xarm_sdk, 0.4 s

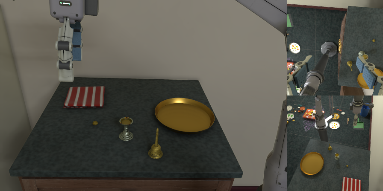R 418 40 337, 3 9 -100, 55 -83 -6, 97. Camera 104 352 531, 39 -77 -51, -88 -47 4
arm.set_servo_cartesian([417.7, 40.3, 337.2, -176.8, -4.2, 33.1])
arm.set_gripper_position(777)

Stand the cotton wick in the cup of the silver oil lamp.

arm.set_servo_cartesian([441.1, -7.0, 289.2, -176.6, -13.1, 34.1])
arm.set_gripper_position(630)
